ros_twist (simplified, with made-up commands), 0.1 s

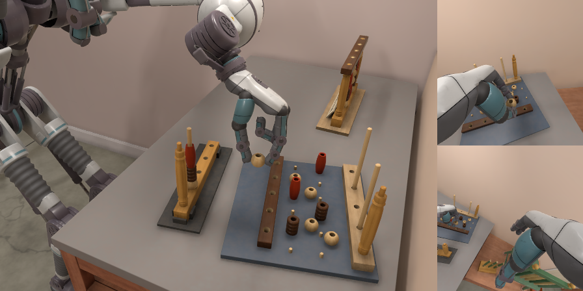R 643 -392 512, 0 0 -100, 100 0 0, 119, tips 21 -14 152, 30 130 154, 6 130 155. L 798 -93 177, 12 -38 -92, -96 -29 0, 12, tips 21 -35 153, 23 -79 155, 9 -55 79. Base. Camera 1012 -674 627, -38 73 -57, 89 46 0

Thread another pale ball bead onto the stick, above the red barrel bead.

right_twist: {linear: {x: 0.000, y: 0.000, z: 0.000}, angular: {x: 0.00, y: 0.00, z: 0.00}}
right_gripper: {position: 0.119}
right_thumb: {thumb_x: 0.000, thumb_y: 0.000, thumb_z: 0.000}
right_index: {index_x: 0.000, index_y: 0.000, index_z: 0.000}
right_middle: {middle_x: 0.000, middle_y: 0.000, middle_z: 0.000}
left_twist: {linear: {x: -0.203, y: 0.045, z: 0.097}, angular: {x: 0.01, y: 0.02, z: -0.10}}
left_gripper: {position: 0.000}
left_thumb: {thumb_x: 0.000, thumb_y: 0.000, thumb_z: 0.000}
left_index: {index_x: 0.000, index_y: 0.000, index_z: 0.000}
left_middle: {middle_x: 0.000, middle_y: 0.000, middle_z: 0.000}
cmd_vel: {linear: {x: 0.000, y: 0.000}, angular: {z: 0.00}}
